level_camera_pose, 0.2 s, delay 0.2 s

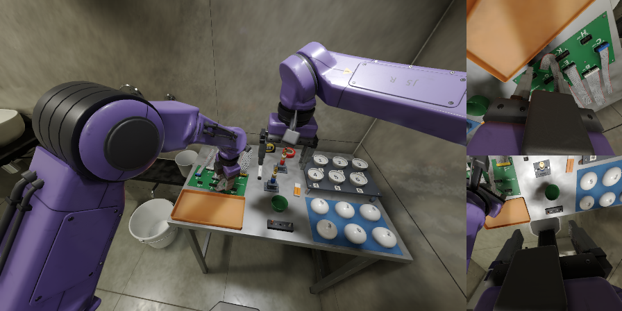R 125 296 307, 0 100 0, 99 0 -15, 94. L -31 502 405, -12 99 5, -50 -10 86, 45. Camera 558, 0 67 74, 100 0 0
R531574327500600500599500485094 L492625351488599505450490586045

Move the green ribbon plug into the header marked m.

L492626351488599505450490586045
